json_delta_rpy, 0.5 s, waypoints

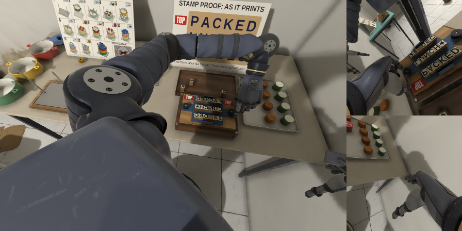R 458 -147 110, 0 0 -100, 100 0 0, 96, tips 15 -12 123, 21 106 124, 4 106 125, -13 107 122, -28 104 102. L 464 173 79, 0 0 -100, 74 67 0, 24, tips 16 -22 124, 14 -80 126, 6 -43 74, -10 -40 65, -21 -39 59. Base. Head 56 60. Camera 88 55 548, 28 41 -87, 83 -56 0

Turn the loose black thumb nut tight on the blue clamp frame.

{"right": {"position": {"x": -0.2, "y": 0.3, "z": 0.1}}, "left": {"position": {"x": -10.7, "y": 5.5, "z": -0.3}, "rotation": {"roll": -0.1, "pitch": 0.0, "yaw": 0.0}, "grip": 0.20, "thumb": {"thumb_x": 0.1, "thumb_y": -0.4, "thumb_z": 0.0}, "index": {"index_x": 1.3, "index_y": 10.1, "index_z": -0.9}, "middle": {"middle_x": 0.0, "middle_y": 0.0, "middle_z": 0.1}, "ring": {"ring_x": -0.1, "ring_y": 0.1, "ring_z": 0.1}, "little": {"little_x": 0.3, "little_y": -0.5, "little_z": -0.3}}, "base": {"forward": 0.1, "left": 0.0, "turn_left": 0.0}, "head": {"pan": -0.1, "tilt": 0.0}}
